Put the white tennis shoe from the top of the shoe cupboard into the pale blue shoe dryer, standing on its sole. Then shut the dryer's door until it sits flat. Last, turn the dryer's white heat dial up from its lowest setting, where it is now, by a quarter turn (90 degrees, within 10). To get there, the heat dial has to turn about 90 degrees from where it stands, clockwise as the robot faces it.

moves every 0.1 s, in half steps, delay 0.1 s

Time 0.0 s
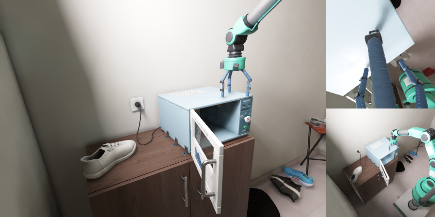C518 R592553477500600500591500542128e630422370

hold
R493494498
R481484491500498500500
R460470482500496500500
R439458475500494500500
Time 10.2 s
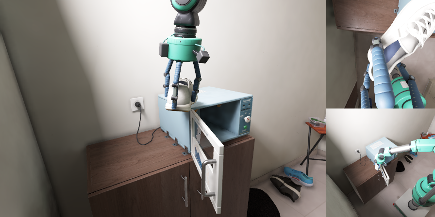C518 R517532390488598516529488595095e625405318

R610502477495492495500
R610510477495490495500
R608522479497490495500
R604534480498488492500
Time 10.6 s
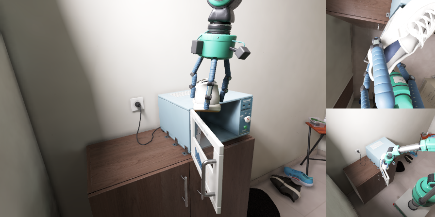C518 R540534385488599511522491597095e641402310

R598552486498486492500
R590564495498484494500
R579576510499482496500
R567582525503480495500
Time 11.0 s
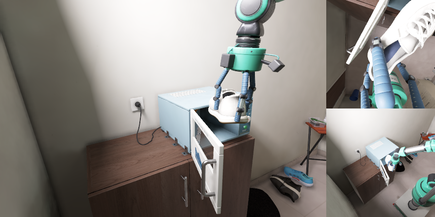C518 R559548383489599507510494599095e646403308

R554582546505478497500
R543578561508476498500
R533572578508476500500
R526566588511476501500
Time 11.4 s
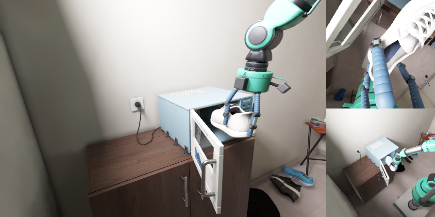C518 R568565395488599507492492599095e639406318

R523562593511474501500
R521560594513474501500
R519562594513474501500
R517562593513474501500
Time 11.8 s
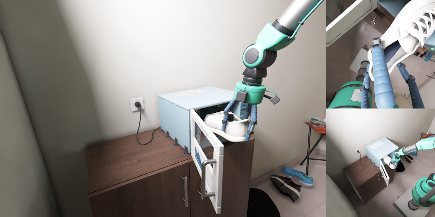C518 R573578414485598510472486595095e632412334

R517562593511474501500
R513562594511474501500
R502554591509480502500
R491538581509486502500
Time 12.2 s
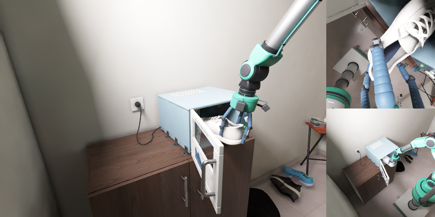C518 R576592433482598511455482588095e627422352

R482528565
R482528548504498501500
R482528534
R484526525
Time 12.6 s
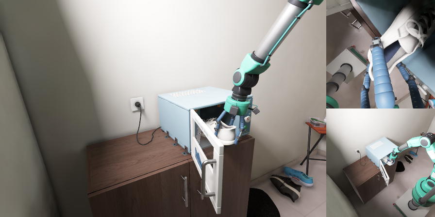C518 R572598444482598511452481586095e623428362

R489518513
hold
hold
R501498502502500499500
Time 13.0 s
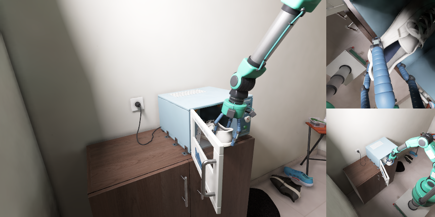C518 R571601445481597512453480586095e622430364

R501498502502500499522
R501500502501500502500
hold
R500500500
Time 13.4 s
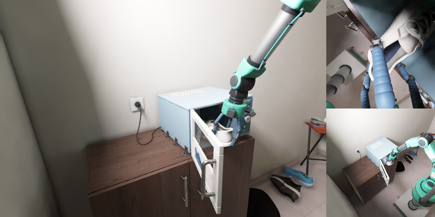C518 R571601446481597511452481586096e622430365

hold
hold
R500500500
R498502501503500497500
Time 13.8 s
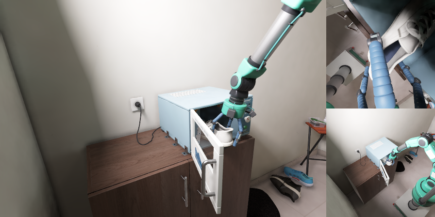C518 R571601446481597512453480586117e622430365

R496504501506500492500
R493500506512500491500
R492496515517502493500
R488490524523502502500
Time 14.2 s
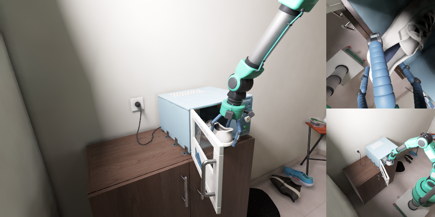C518 R570601447486597520452476584117e620430363

R484486533530500511500
R480482541533500516500
R478482543534500520500
R477482544534500520500
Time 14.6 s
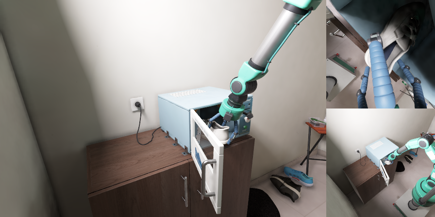C518 R566598455477589540456454577118e621429360

R480484543534500520500
R480484543532502520500
R482486540532502518500
R485488535527500516500
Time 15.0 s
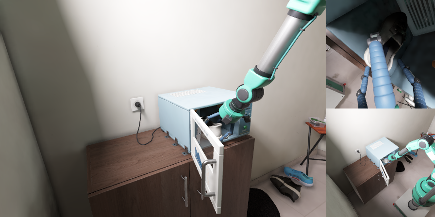C518 R562595464466573559464432564117e621433360

R490492523520500511500
R493494514512500507500
R497500505
hold
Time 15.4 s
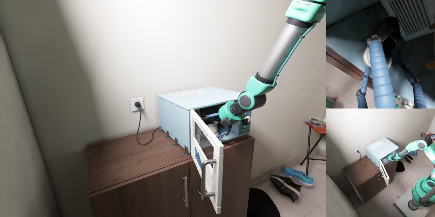C518 R560594467463566565467425557117e620435362

hold
R501498498
R506492490
R512484476
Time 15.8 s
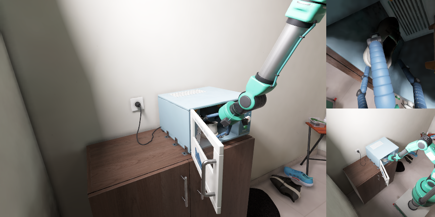C518 R560593467463566565467425557117e620435362

R521468455496500499500
R524454436489502499460
R515442424483504498460
R498440416475506499460
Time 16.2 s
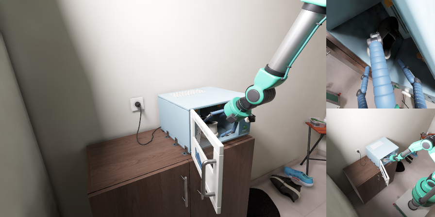C518 R565585454464570562468428562117e626425349

R480436416471506500500
R469434417469508502460
R460434422468510503460
R456432423468512503460
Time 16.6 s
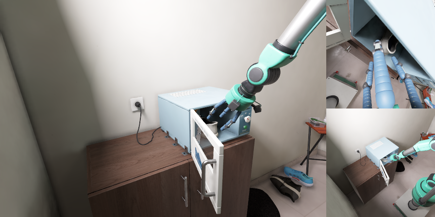C518 R560571438466580549473442577077e632415333

R453430424469514502460
R453428424471516501460
R451430424471516500460
R451434424471518500475
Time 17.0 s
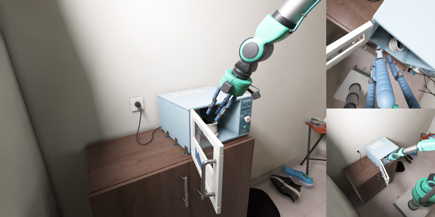C518 R551557422470588536484458589023e636408322

R446442423470518498500
R443452420470518496500
R436468418472518495500
R432482415473518493500
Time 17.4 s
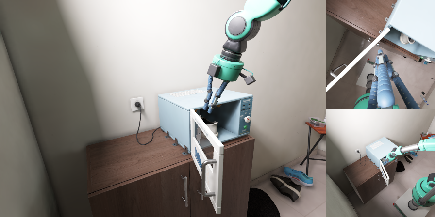C518 R541547408475594525495473596014e636406318

R428496416474514488500
R425502423477510485500
R432514433482506486500
R446524444484502488500
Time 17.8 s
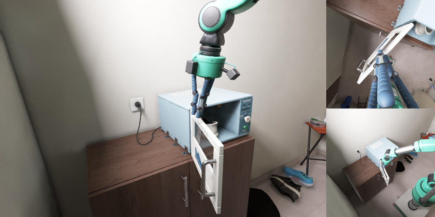C518 R524547390487599511503489599014e624407321

R464542460487500491500
R481560476492500494500
R494558487495500497500
R500542494
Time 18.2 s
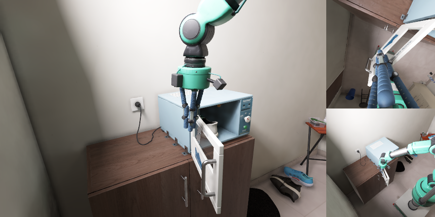C518 R519557384493600505503495600014e615411325

R501522498
hold
R500500500500500500500
hold
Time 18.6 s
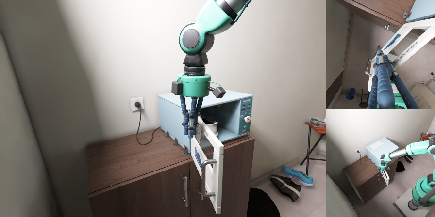C518 R520560384492600505503496600014e613412326

R502500501
R513498501500502500500
R527498501500504500500
R542498503501504502500
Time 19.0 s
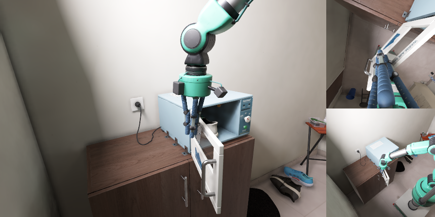C518 R521560384493600505504496600014e614412326

R551500503501506502500
R559498505503506503500
R566500507503508503500
R575500515503512505500
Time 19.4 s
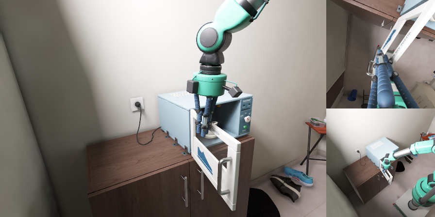C518 R532560385490599506508494600014e621410323

R582500521505514505500
R583498531508514506500
R581498538511516510500
R574498544514518513500
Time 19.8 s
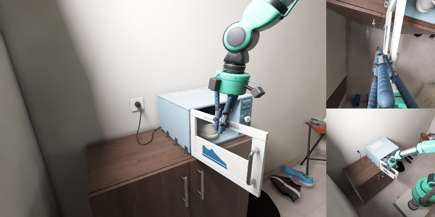C518 R551560391485598512520491598014e636406317

R569498548517518516500
R559498550519516518500
R552498554521516517500
R545498558523516517500
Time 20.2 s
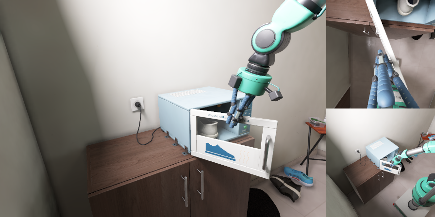C518 R564560401475593526533483593014e646406311

R539496560523516517500
R535498561523514517500
R530498564523512517500
R523498562523512515500
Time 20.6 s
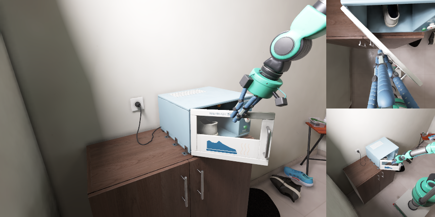C518 R570560412468585541543475587014e648407309

R518498559522510513500
R515500554520508511500
R512500553520506511500
R509498549518506512500
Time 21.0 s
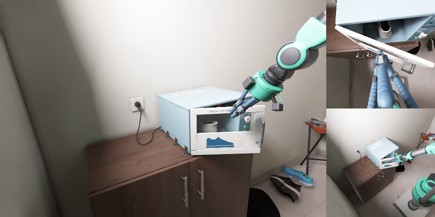C518 R574560425463574556552467579014e647410312

R504498546517506510500
R502500545515506508500
R499498542512504507500
R495498536512502507500
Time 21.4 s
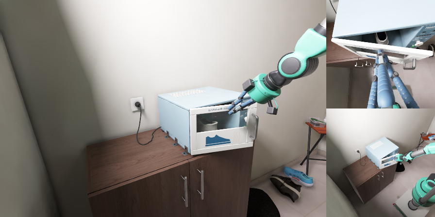C518 R574560434461566564557463573014e645412317

R495498535512502505500
R496500532510502506500
R494500531507502504500
R495500526505502503500
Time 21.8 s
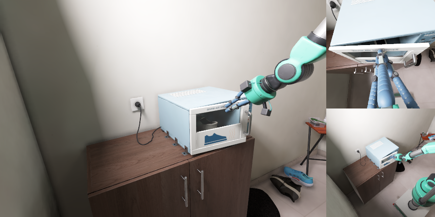C518 R573560441459560569559460570014e642414322

R492498523505502503500
R493498521505502503500
R494500516
R496500509
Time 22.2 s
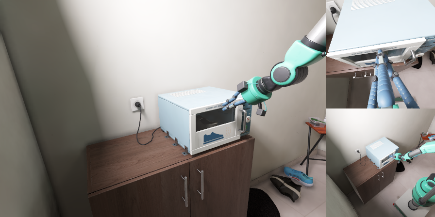C518 R572559445459558571561459568014e641415325

hold
hold
hold
R510504491503500503500
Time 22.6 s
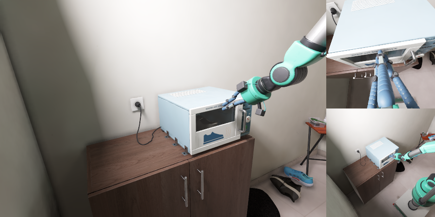C518 R572559445459558571561459568013e641415325

R524508481507500504540
R548518477514502507540
R567528486520502511540
R583542500525504514540
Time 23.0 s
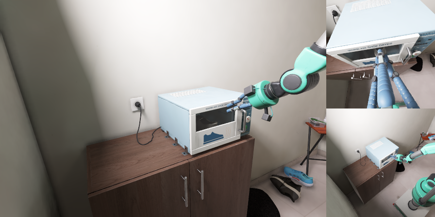C518 R580563442457549576563456564034e642418326

R595546514529504515500
R598552519531506516500
R597554522532506518500
R593558523531506516500
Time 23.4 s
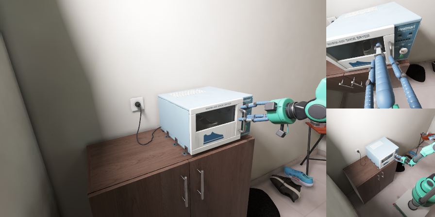C518 R600573445455527585570452553056e644432343

R588562528531506516500
R576560537531508514500
R559554544526508512500
R529536552519506507500
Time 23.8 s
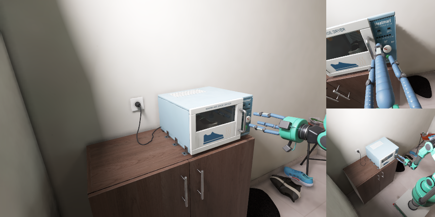C518 R615585452456505590577450540056e649455364

R504520561510504506500
R487508559
R480504549
R481500538
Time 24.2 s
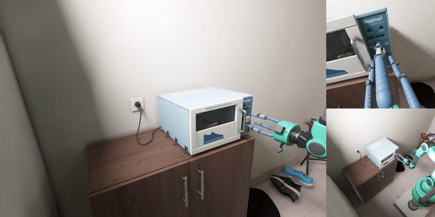C518 R614588464457500590578450537056e648463372

R487498528
R493500514
R497500505
hold
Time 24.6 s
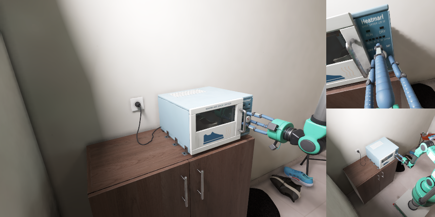C518 R612588468458500591579450537056e647463373

hold
R502500499500500500464
R502500499502500499460
R502500499500500500460
R500500500500500500460
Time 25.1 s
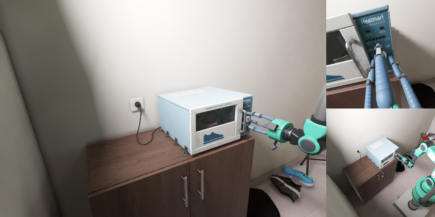C518 R612588468458500591578450537056e647463373

R500498500500500500469
hold
hold
R500500500499500502500
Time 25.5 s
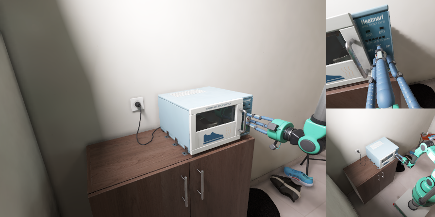C518 R612588468458500591579450537037e647463373

R500500500488500524500
R500500500476500550500
R500500500467500571500
R500500500460500583500
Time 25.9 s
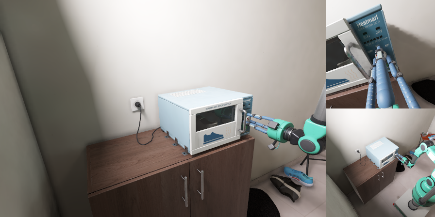C518 R612588468458500591586468540037e647463373

R500500500458500590500
R500500500456500591500
R500500500456500591500
R500500500458500590500
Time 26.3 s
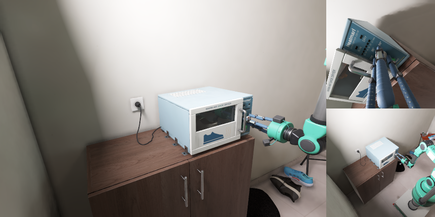C518 R612588468458500591581544538037e646462376

R500500500464500576500
R500500500472500559500
R500500500483500536500
hold
